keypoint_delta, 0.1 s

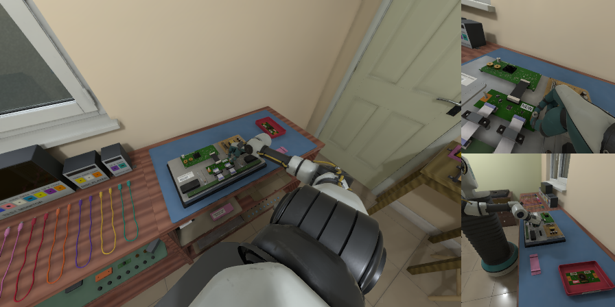R 5 638 569, -37 91 -18, -51 -4 86, 2, tips 15 35 125, 16 60 126, 7 44 68, -10 42 60, -22 41 54. Base. Head -46 46. Camera 713, 0 72 69, 100 0 0

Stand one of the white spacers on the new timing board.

R500500500502501496498501504t500497500i500503500m500500500r500500500l500500500 B500500500
